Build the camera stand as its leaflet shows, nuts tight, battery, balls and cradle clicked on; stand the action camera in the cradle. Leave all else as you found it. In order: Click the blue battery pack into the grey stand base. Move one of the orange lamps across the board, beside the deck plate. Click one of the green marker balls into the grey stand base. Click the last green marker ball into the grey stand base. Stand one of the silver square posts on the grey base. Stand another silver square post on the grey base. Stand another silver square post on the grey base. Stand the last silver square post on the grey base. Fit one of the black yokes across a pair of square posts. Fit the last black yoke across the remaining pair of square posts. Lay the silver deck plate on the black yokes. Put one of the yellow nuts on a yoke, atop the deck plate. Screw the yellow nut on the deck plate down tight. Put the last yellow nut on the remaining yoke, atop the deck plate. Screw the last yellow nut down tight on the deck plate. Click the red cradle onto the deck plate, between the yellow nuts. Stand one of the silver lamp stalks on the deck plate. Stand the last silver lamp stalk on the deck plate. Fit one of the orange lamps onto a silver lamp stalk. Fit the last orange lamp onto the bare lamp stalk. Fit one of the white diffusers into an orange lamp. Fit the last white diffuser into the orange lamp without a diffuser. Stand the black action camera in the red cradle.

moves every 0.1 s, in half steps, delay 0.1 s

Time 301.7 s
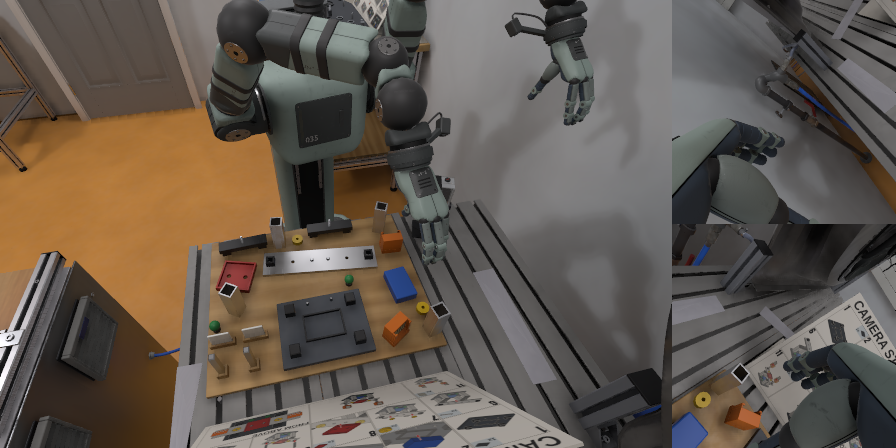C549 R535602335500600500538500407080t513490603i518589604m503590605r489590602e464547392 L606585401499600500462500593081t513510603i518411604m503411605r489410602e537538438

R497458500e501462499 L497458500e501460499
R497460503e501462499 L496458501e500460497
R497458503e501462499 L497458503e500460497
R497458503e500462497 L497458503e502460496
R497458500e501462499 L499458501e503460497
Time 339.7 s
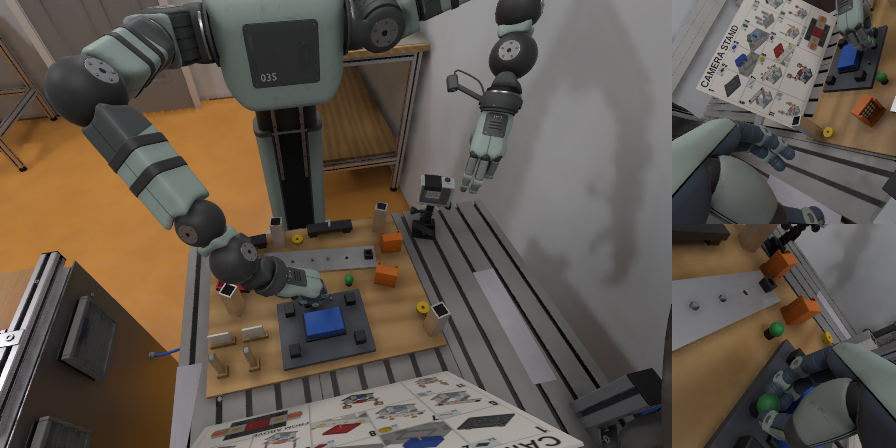C549 R485646327501600498598499521009t512529604i520551605m505549604r492536547e417555354 L561603366500600499530501595045t513490604i520432605m505432605r492466556e590534452

R496500499t502514495i498492498m500495498
R496500499t500505499i499497499m500498499
Rt500499500i500500499m500500499
Rt500499500
Rt500499500i500501500m500501500
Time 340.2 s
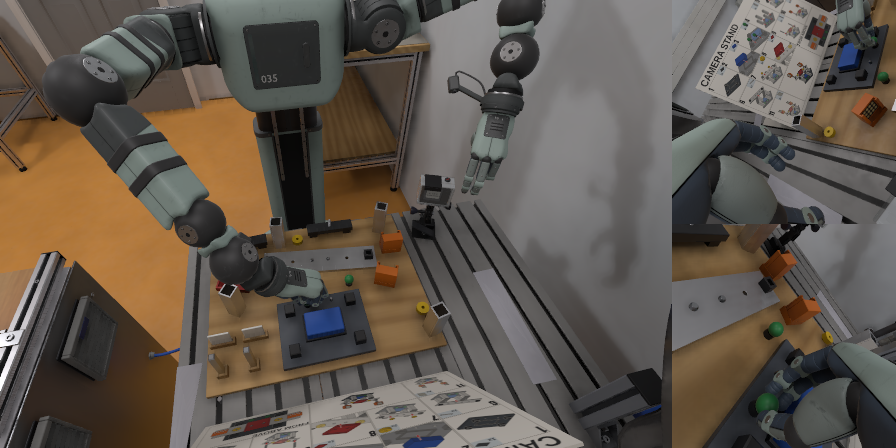C549 R485646327500600499598500521011t513527604i521553605m505550604r492536547e417554354 L561603365500600499530501595045t513490604i520432605m505432605r492466556e590534452

Rt500499500m500502500
Rt499497500i500503500m500504500
R498500502t499496500
Rt500497500i500502500m500502500
Rt500499500
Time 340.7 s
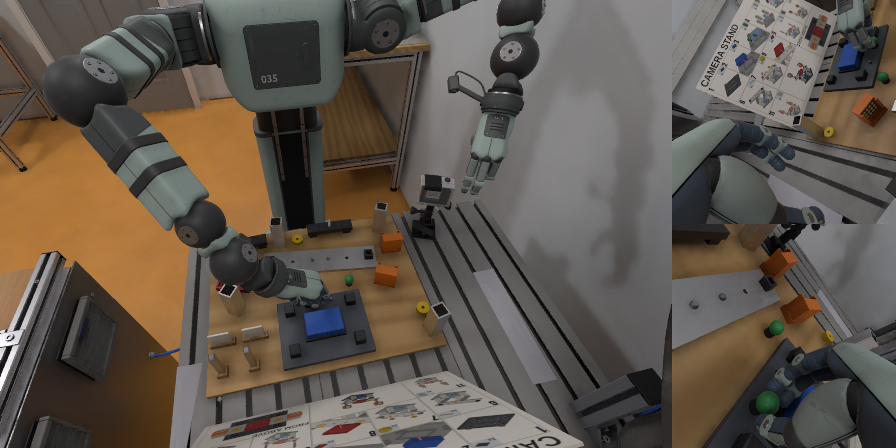C549 R485647326500600499598500521018t512524604i521556605m505554604r492536547e417554354 L561603365500600499530501595045t513490604i520432605m505432605r492466556e590534452

R500494502t500499500i500501500m500501500
R503474505500498500500t500496500i500504500m500505501r500499504
R514454511500496500500t500495500i499504500m500506501
R544454534500488500500t501496500r500499505
R576468555502480502500t501499500i499500500m500502500r500499504
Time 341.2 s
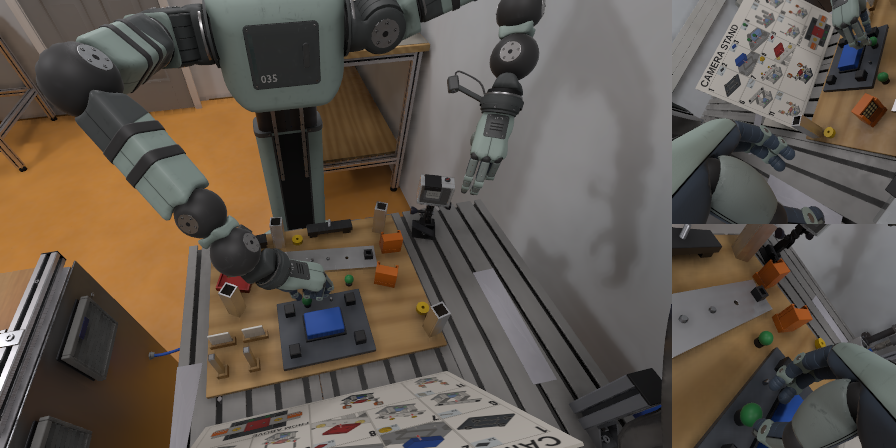C549 R490639330500600499597500526027t512519604i520560605m505559605r492535551e419549355 L561603365500600499530501595045t513490604i520432605m505432605r492466556e590534452

R585492561502478502500t501498500i500502500m500502500r500499504
R576514555502482500500e563524503
R548528535502490500500m500502500
R517532514500496500500
R501520504
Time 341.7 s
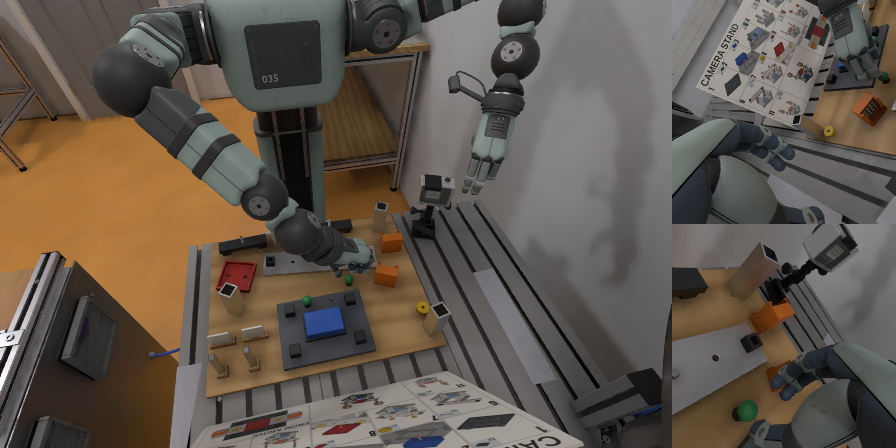C549 R506643341498600500592502538031t513518604i520562605m505562605r492534555e433553356 L562603365500600499530501595045t513490604i520432605m505432605r492466556e590534452

R497506503
hold
hold
R498510502498500498500
R498522502t500501500i500498500m500499500
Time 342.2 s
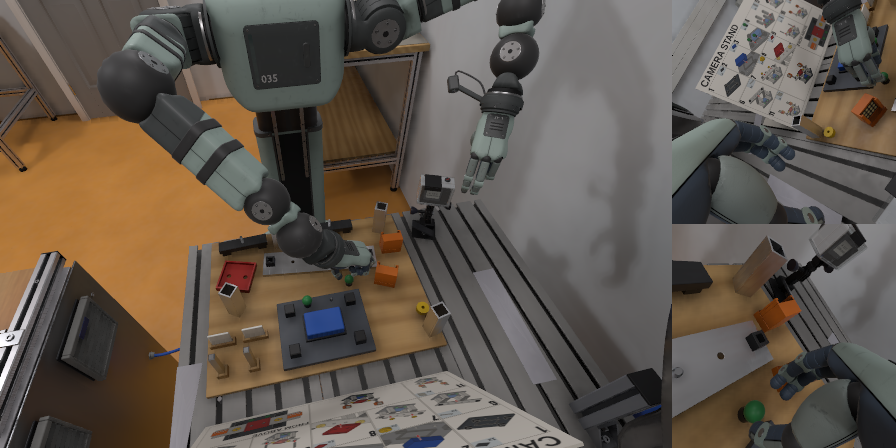C549 R507645341499600499592501538031t513518604i520562605m505562605r492534555e434554356 L561603365500600499530501595045t513490604i520432605m505432605r492466556e590534452

R498524502t500505500i500495500m500495500
R498518502500500498500t500508500i500492500m500492500
R498510502t500511500i500490500m500489500
Rt500502500i500498500m500499500
Rt500504499i500497499m500498499r500500499
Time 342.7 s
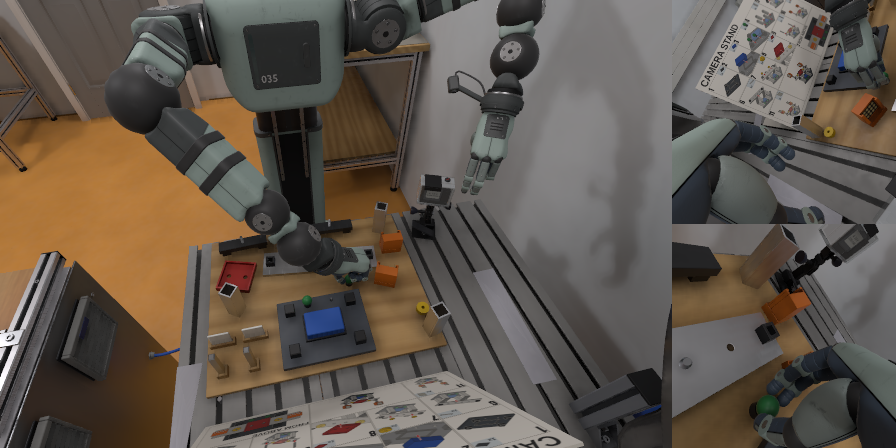C549 R507649341500600499592500538015t513526604i520554605m505554605r492534555e434558355 L561603365500600499530501595045t513490604i520432605m505432605r492466556e590534452

Rt500498500i500499500m500498500r500500501
Ri500500501m500496500
Ri500501500m500496500r500500501
Rt500502500i500499500m501500500
R496500501t500507499i499496499m500499499r500500498
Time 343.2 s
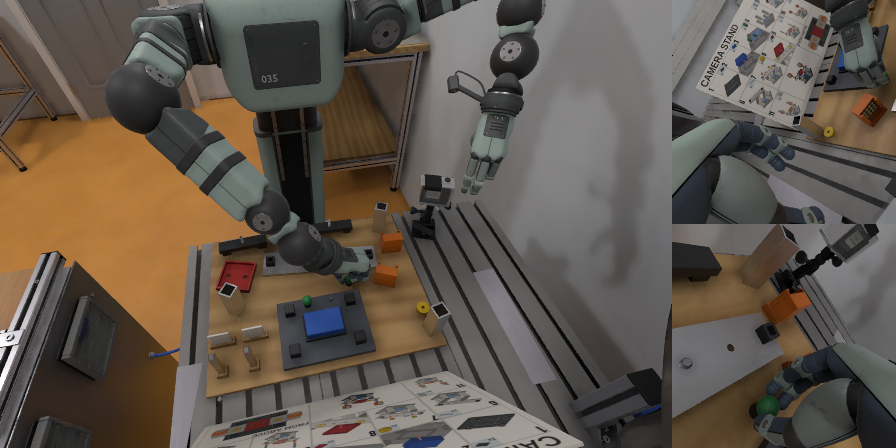C549 R507649341500600499592500538015t513524604i520553605m505550605r492534556e434558355 L561603365500600499530501595045t513490604i520432605m505432605r492466556e590534452

Rt500506499
Rm500497499r500500497
Rt500505499i500496499
Rt501506499i500495499m500496499r500500498
R498490502t501507498r500500498
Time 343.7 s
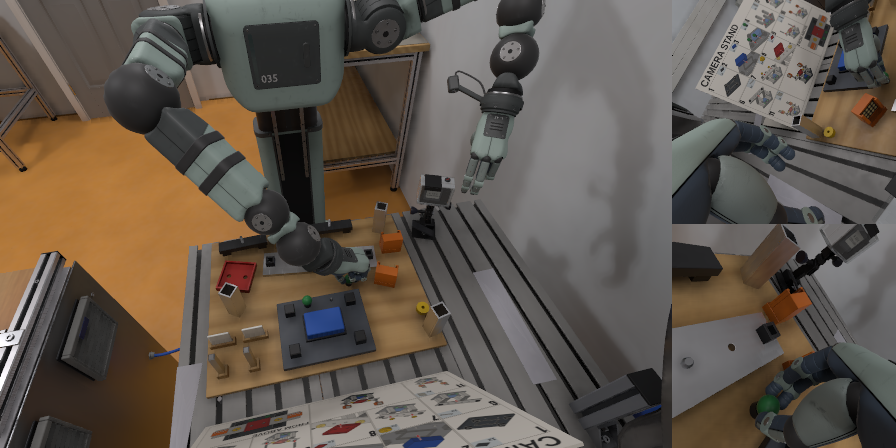C549 R506649341500600499592500538011t513527605i520551606m505550605r492534552e434558355 L561603365500600499530501595045t513490604i520432605m505432605r492466556e590534452

R498476502t501508498i499495499m500496499r500500498
R491456494498498500500t501509497i499495498m500496498r500500498
R478438479498494500500i499494498r500500498
R465448462500490500500
R456482448502488500500t501509498r500501498
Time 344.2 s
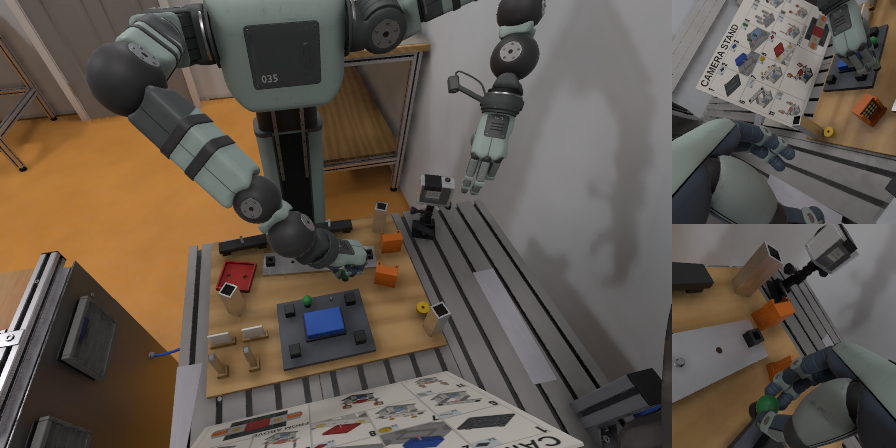C549 R502638336500600498591500542010t513527604i520551605m505550605r492534550e430550356 L561603365500600499530501595045t513490604i520432605m505432605r492466556e590534452

R461512455502490500500
R477526475
R491522492
Rr500501499
R499500504498500500500
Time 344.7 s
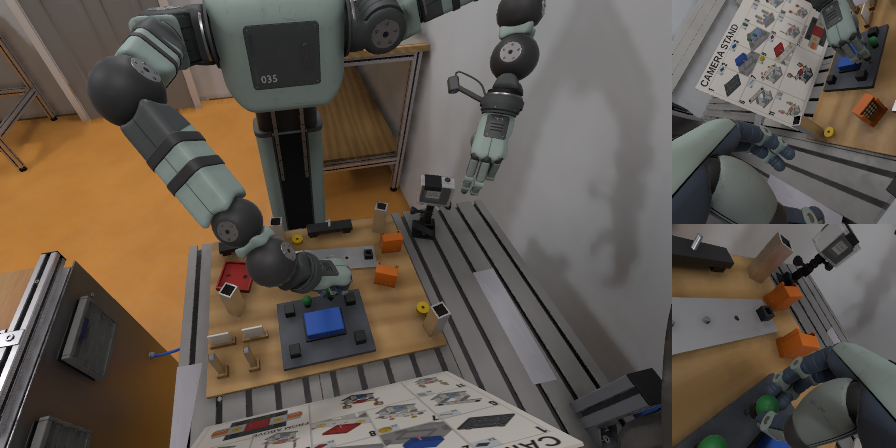C549 R497642329500600500589500546010t513527605i520551605m506550605r492535548e430555355 L561603365500600499530501595045t513490604i520432605m505432605r492466556e590534452

R497498503
hold
R498502500t502513496i499493498m499494498
R500506502t502515495i498492498m499493498
R499508504t502516494i498492497
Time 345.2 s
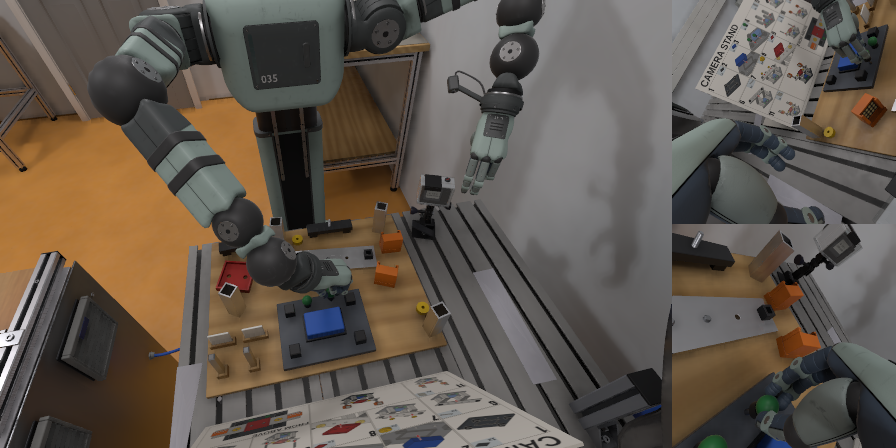C549 R497643329500600499589500546010t513528604i520551606m505549605r492536547e431555355 L561603365500600499530501595045t513490604i520432605m505432605r492466556e590534452

R497508503i498491497m500493497
R498508502t502515495
R498508502
R498510502
R498508502t501513496
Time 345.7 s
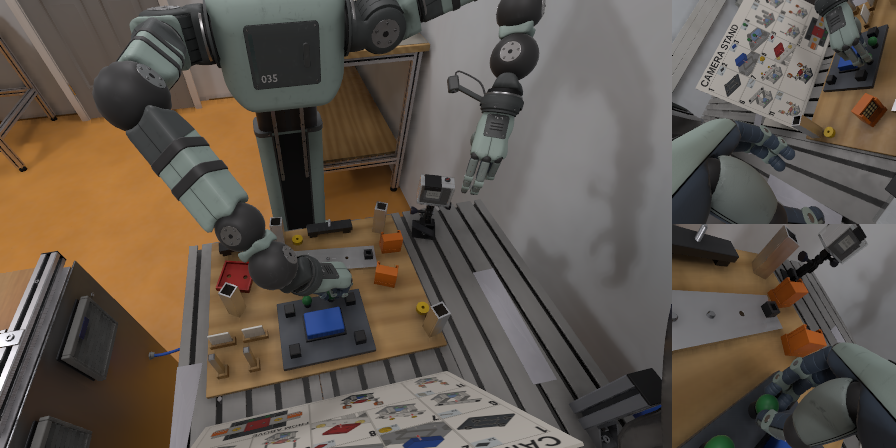C549 R497646330500600499589500546009t513528604i520551606m505549605r492536547e431557355 L561603365500600499530501595045t513490604i520432605m505432605r492466556e590534452

R498508502
R498510502t502516495i498490497
R498514502t502518493i498490496m500492496
R498518502t502520492i498489496
R495520503
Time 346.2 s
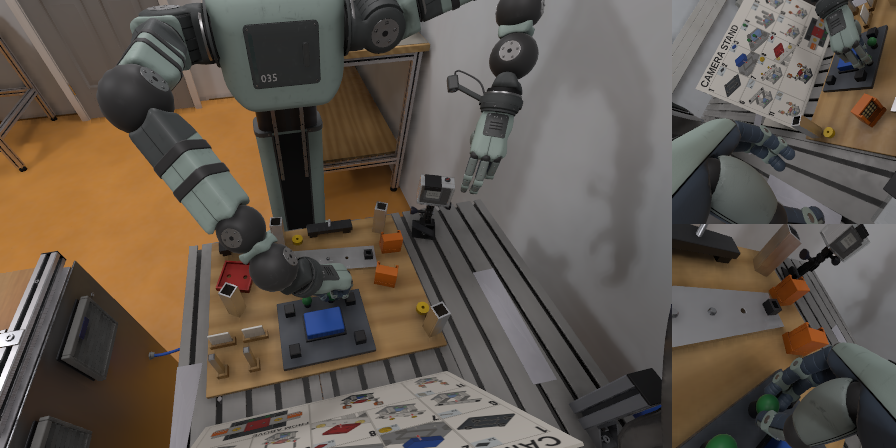C549 R498646329501600499589500546009t513527604i520550605m506548605r492536547e432558355 L561603366500600499530501595045t513490604i520432605m505432605r492466556e590534452

R495522503
R495524503
hold
hold
R496512501
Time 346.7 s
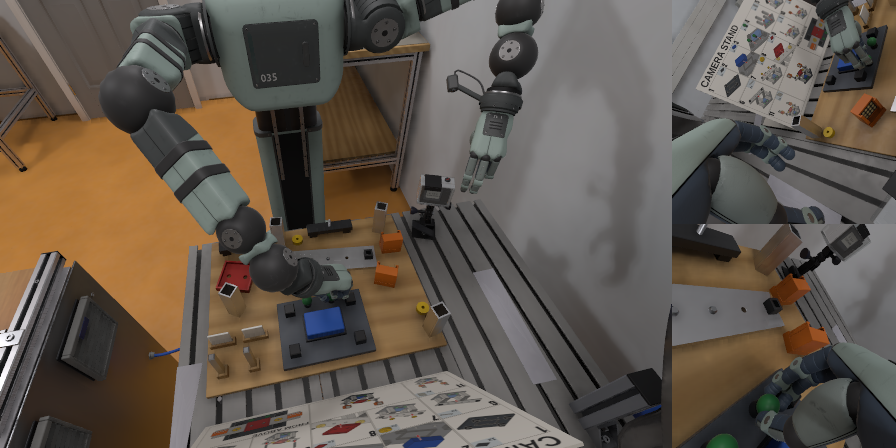C549 R498647329501600498589500546009t513527604i521550605m506548604r492536547e432559355 L561603366500600499530501595045t513490604i520432605m505432605r492466556e590534452

R498502502t501516495i498492497m499494497
R498500502t500505499i499497499m500498499 L498498500
Rt500499500i500501500m500500499
Rm500501500
Rt500499500i500501500m500501500
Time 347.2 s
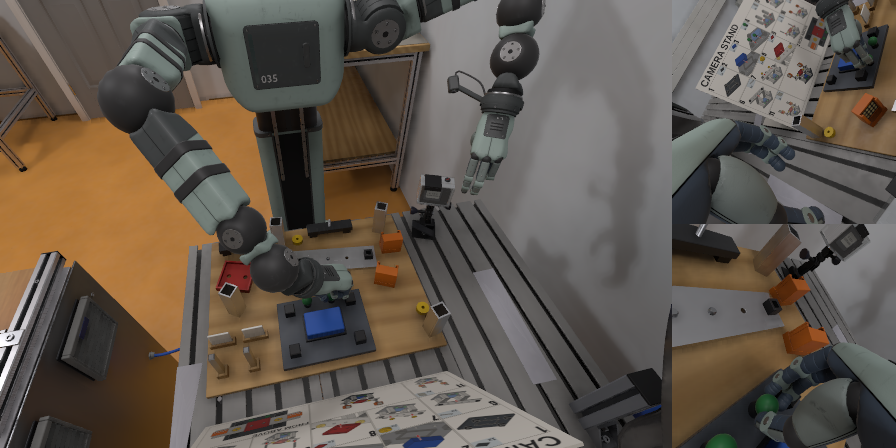C549 R498646329500600499589500546012t513525604i521552605m506549604r492536547e432558355 L561603365500600499530501595045t513490604i520432605m505432605r492466556e590534452

Rt500499500i500501500m500501500
Rt500497500i500503500m500504500
Rt500496500i500504500m501505500
hold
Rt500499500m500503501r500499502
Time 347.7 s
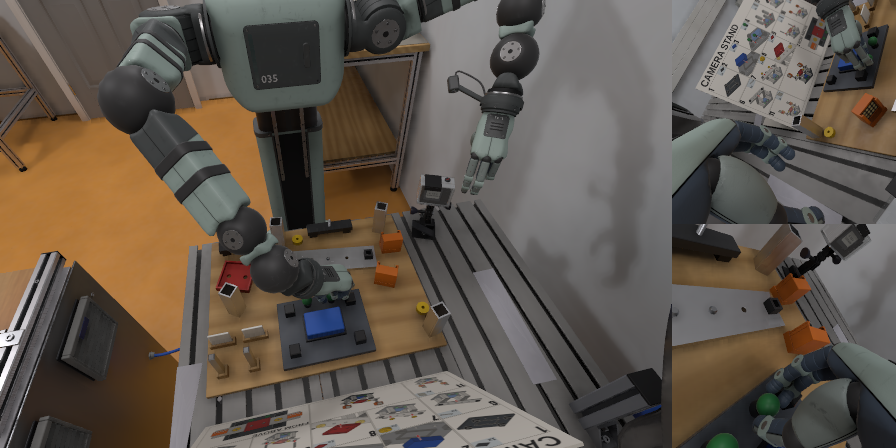C549 R498647329500600499589500546020t513522604i521556605m506554604r492536547e432558355 L561603365500600499530501595045t513490604i520432605m505432605r492466556e590534452

R499494504i499502500m499503501r500499504
R503476513500502500500t500497500i499504500m499506501r500499504
R511458527500508500500r500499505e485468501
R529452557500522500500r500499504
R546454588500536500500m500501500r500499503
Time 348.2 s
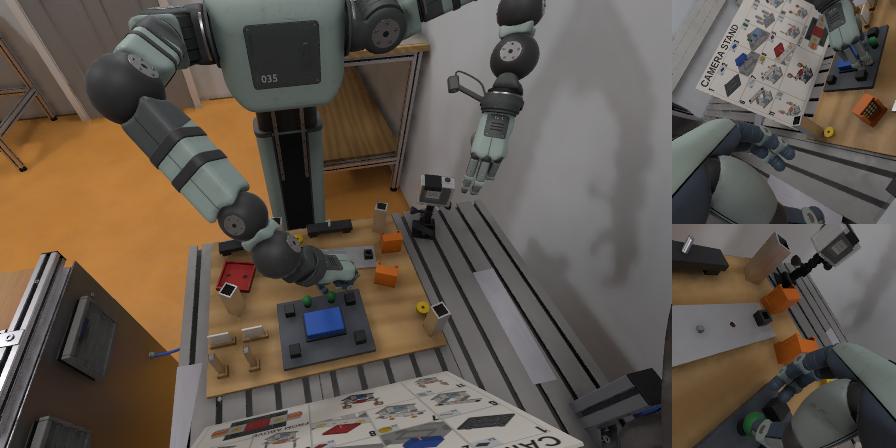C549 R503639338500600499594500535028t513519604i520560606m505560605r492534554e429551355 L561603365500600499530501595045t513490604i520432605m505432605r492466556e590534452

R553460604500546502500t500496500i500503500m500504500r500500502
R554466608500554502500t500494500i500506500m500506500
R556470608500556500500i500505500
R557474606500554498500e557478521
R554478600500546498500e570484525
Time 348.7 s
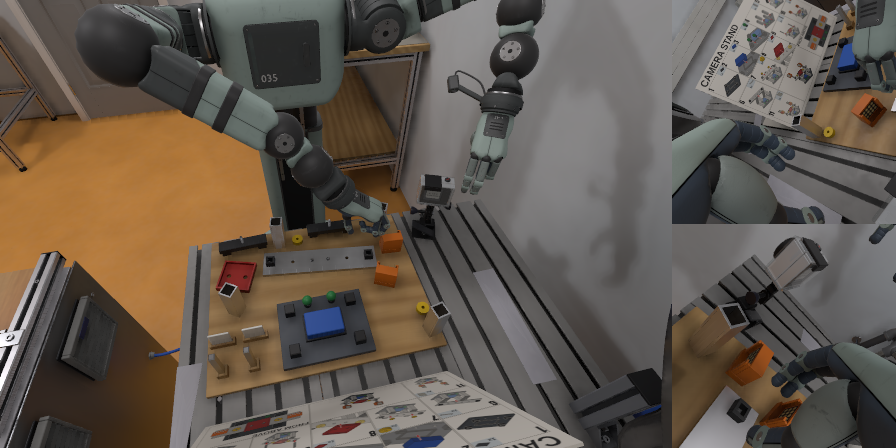C549 R517631365499600500600501491039t513514604i520565606m505566605r492534555e436541359 L561603365500600499530501595045t513490604i520432605m505432605r492466556e590534452

R546484588500536500500e577488531
R531498564500522500500
R517510536500510500500
R505508515
R499502504500502498500
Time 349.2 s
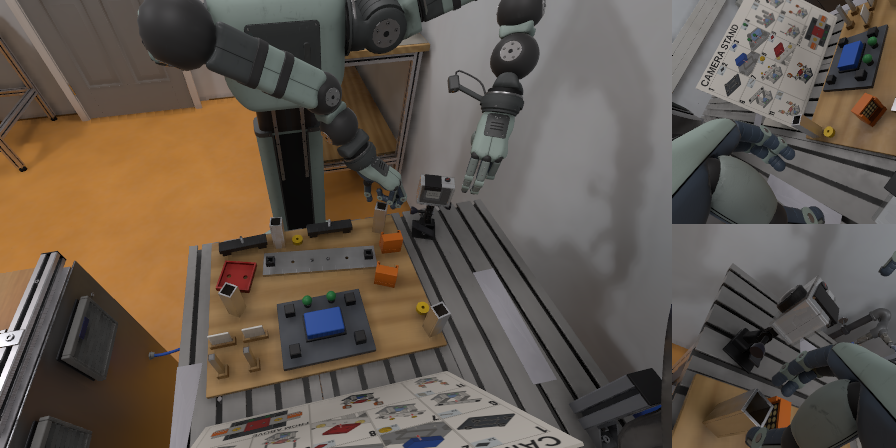C549 R525631379499600500596501472040t513513604i520565606m505566605r492534555e449540365 L561603365500600499530501595045t513490604i520432605m505432605r492466556e590534452

hold
R498498502500500500500
hold
R500500502
R498508502
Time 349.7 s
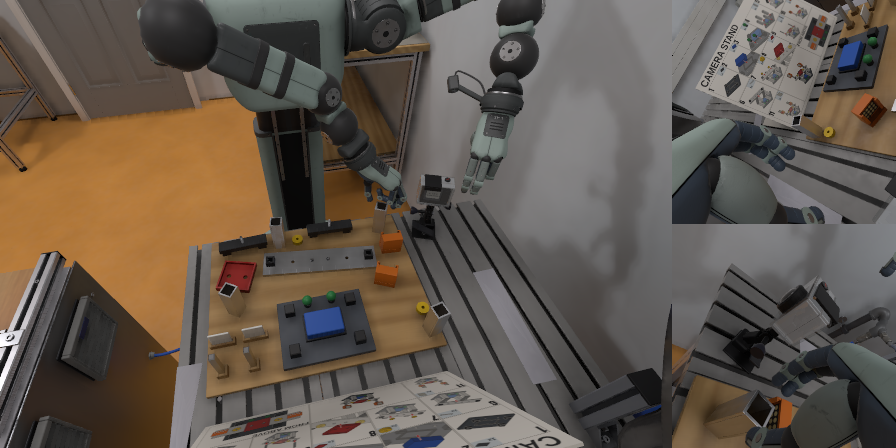C549 R525631379499600500596501472040t513513604i520565606m505566605r492534555e449540365 L561603365500600499530501595045t513490604i520432605m505432605r492466556e590534452

R498518502
R498528502498498500500
R498530502t500502500i500498500m500498500
R498524502t500506500i500494500m500494500
R498516502500500498500t500509500i500491500m500491500
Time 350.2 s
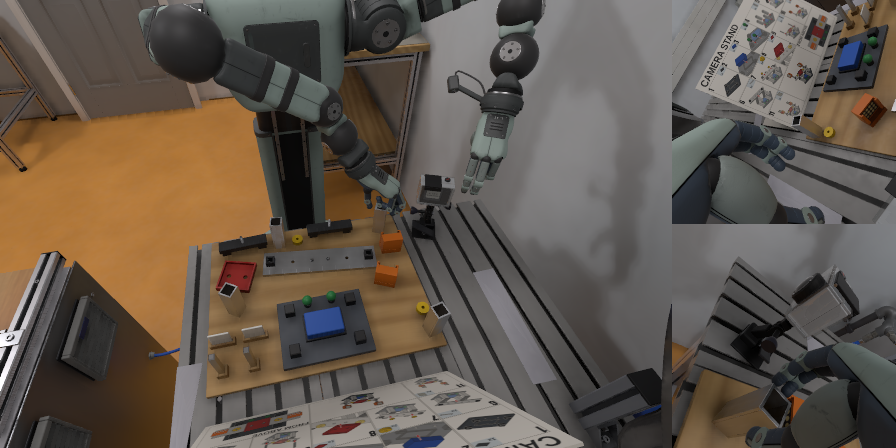C549 R525638379499600499596501473036t513515604i520563606m505564605r492534555e451545364 L561603365500600499530501595045t513490604i520432605m505432605r492466556e590534452

R498508502t500511500i500494500m500489500
Rt500504500i500494500m500495500
Rt500499500i500498500m500499500
Rt500506498i500495499m500496498r500500499
R498496502t501515496i499493498m500493497r500500497
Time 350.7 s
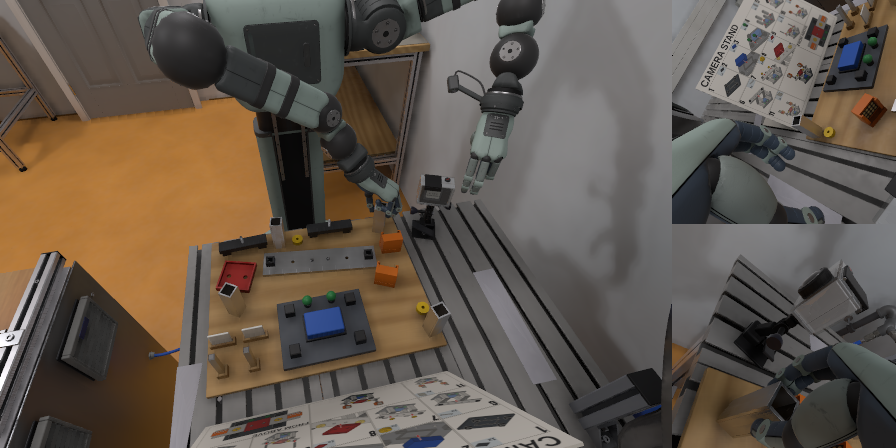C549 R525639379500600499596500473023t513520604i520556606m505557606r492534555e451546364 L561603365500600499530501595045t513490604i520432605m505432605r492466556e590534452

R498482502t502520494i499491497m500491496
R498462500
R491438486500496500500t502519494i499490497m499490496r500500498
R483422466500490500500r500500498
R474432433500480500500r500500498e430468485
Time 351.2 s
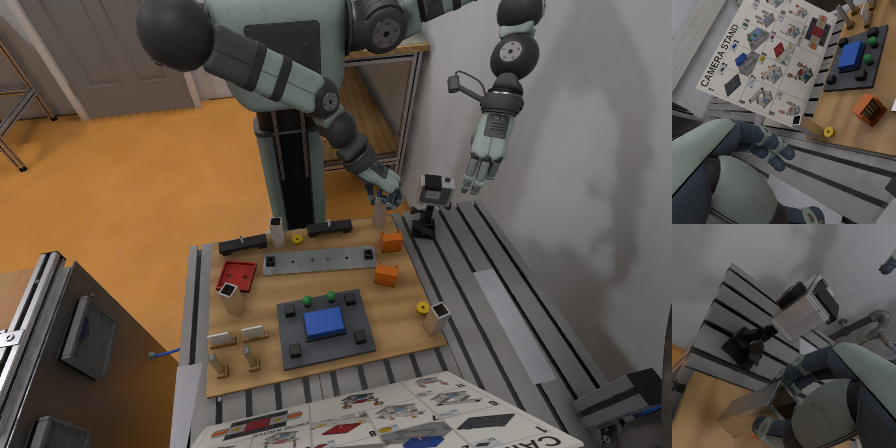C549 R524626375500600500597500476021t513522604i520556605m505556605r492534551e445537364 L561603365500600499530501595045t513490604i520432605m505432605r492466556e590534452

R463454406500472500500r500500498e421490477
R458476391500466500500e431506479
R457490386500464500500r500501498e449520481
R459498389500464500500
R458504393500466500500
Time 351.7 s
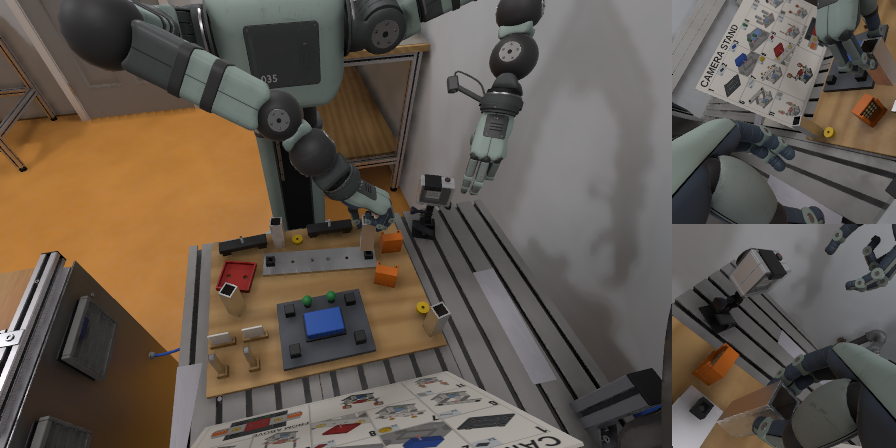C549 R513620346500600499600500507021t513522604i520556605m505556605r492535549e428538359 L561603365500600499530501595045t513490604i520432605m505432605r492466556e590534452

R463520406500474500500r500501498
R469532424500482500500
R481536457
R493532486498498500500
R498518502
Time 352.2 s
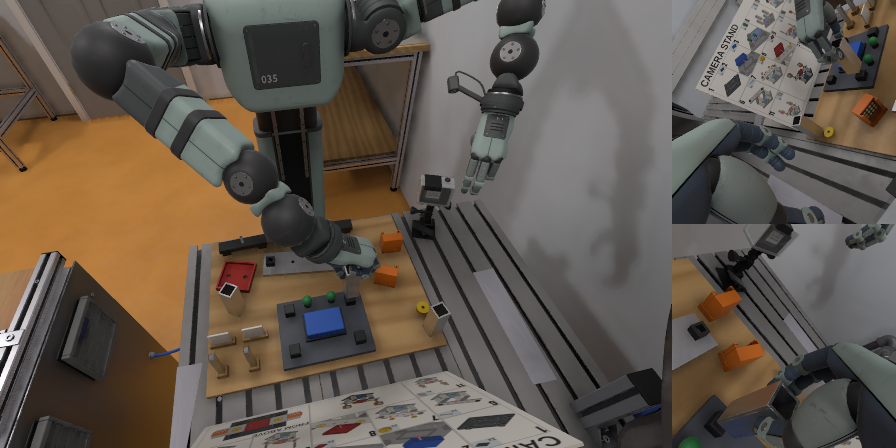C549 R507628329500600499598500522021t513522604i520556605m505556605r492536547e430547356 L561603365500600499530501595045t513490604i520432605m505432605r492466556e590534452

hold
hold
hold
hold
R496504501502500500500
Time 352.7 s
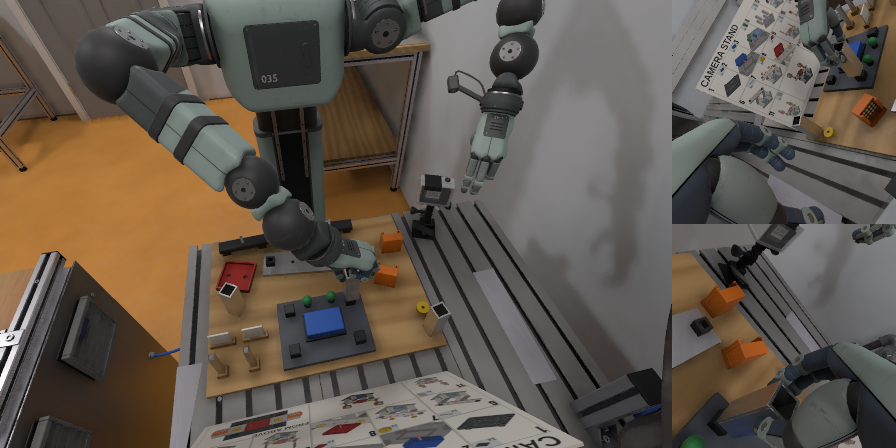C549 R507629329500600499598500522021t513522604i520556605m505556605r492536547e430547356 L561603365500600499530501595045t513490604i520432605m505432605r492466556e590534452

R496508501502502500500
R496510501502502500500
R498510502502502500500
R498508502
R498508502
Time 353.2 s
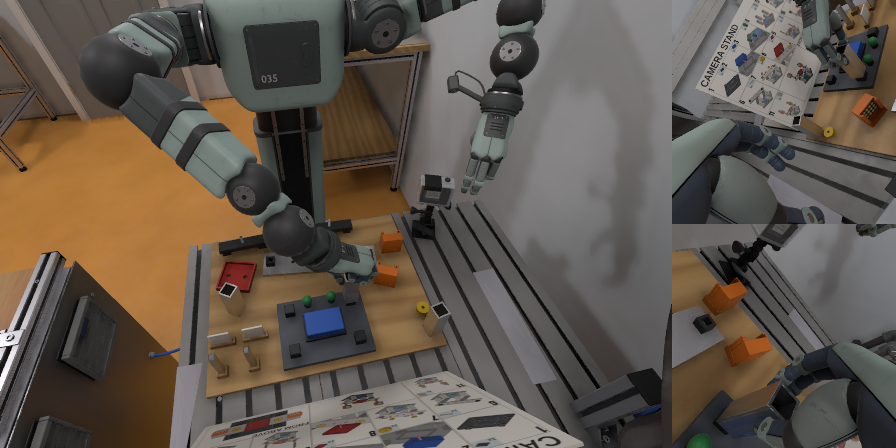C549 R507632329499600501598501520021t513522604i520556605m505556605r492536547e431549356 L561603365500600499530501595045t513490604i520432605m505432605r492466556e590534452

R498510502
R498510502
R498510502
R498510502
R497508503
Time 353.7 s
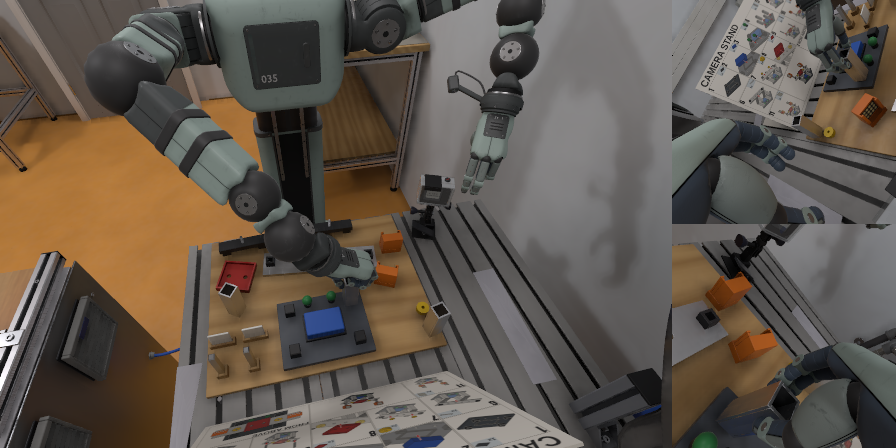C549 R507635329499600501598501520021t513522604i520556605m505556605r492536547e431551356 L561603365500600499530501595045t513490604i520432605m505432605r492466556e590534452

R497508503
R498510502
R498508502
R498498502
hold
